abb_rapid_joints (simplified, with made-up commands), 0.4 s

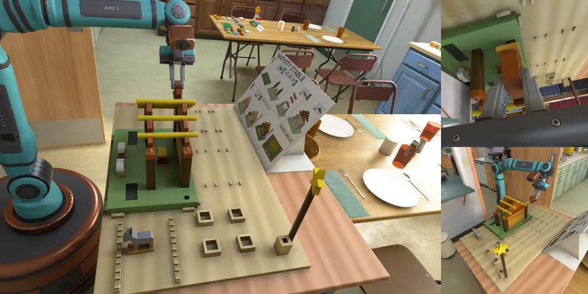R joints -20 -4 93 -36 93 95, 618 61 1107, 15 -57 -81, 97 24 1, 19. Base. Camera 735 -804 1530, 5 80 -60, 99 4 14
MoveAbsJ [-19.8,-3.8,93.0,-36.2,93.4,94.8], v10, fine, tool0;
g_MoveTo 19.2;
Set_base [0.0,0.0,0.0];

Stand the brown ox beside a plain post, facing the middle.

MoveAbsJ [-20.1,-15.3,105.4,-35.9,92.9,94.6], v300, fine, tool0;
g_MoveTo 0.0;
Set_base [0.1,0.1,0.0];
